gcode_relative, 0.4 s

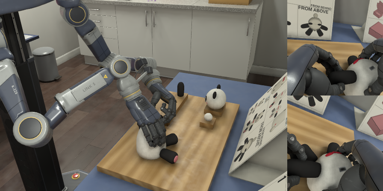R 534 -46 98, -4 9 -100, 94 -34 -7, 77, tips 15 5 124, 22 98 125, 5 98 125, -12 91 122, -28 92 108. L 532 32 106, 6 -77 -63, -100 -8 0, 20, tips 15 -27 124, 24 -62 125, 7 -62 126, -10 -43 56, -22 -42 51. Base. Camera 861 -715 654, -40 78 -48, 90 44 -4

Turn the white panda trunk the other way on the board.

T1 G91 G1 X0.0 Y0.0 Z0.0 A0.0 B0.0 C0.0 S62.1
T1 M100 (thumb) 1.3 0.3 0.4
T2 G91 G1 X-0.7 Y0.7 Z2.0 A0.4 B-0.2 C0.0 S27.2
T2 M100 (thumb) -2.0 27.5 7.1
T2 M100 (index) 0.6 -13.9 3.2
T2 M100 (middle) 2.4 -15.0 5.2
